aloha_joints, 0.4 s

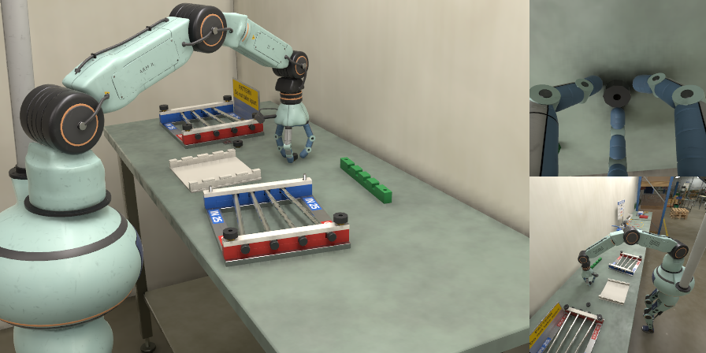R joints -23 61 54 -2 60 -25, 614 264 18, 0 0 -100, 65 76 0, 39, tips 0 -27 146, 24 13 146, -24 14 146. Torso joints 317. Base. Camera -149 -1251 623, 38 85 -37, 91 -42 -4
[-0.403, 1.069, 0.950, -0.039, 1.050, -0.442, 0.28, 0.000, -0.027, 0.146, 0.024, 0.013, 0.146, -0.024, 0.014, 0.146, 0.317, 0.000, 0.000, 0.000]

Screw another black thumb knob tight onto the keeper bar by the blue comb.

[-0.403, 1.068, 0.952, -0.039, 1.047, -0.442, 0.20, 0.000, -0.021, 0.146, 0.020, 0.011, 0.146, -0.020, 0.012, 0.146, 0.317, 0.000, 0.000, 0.000]
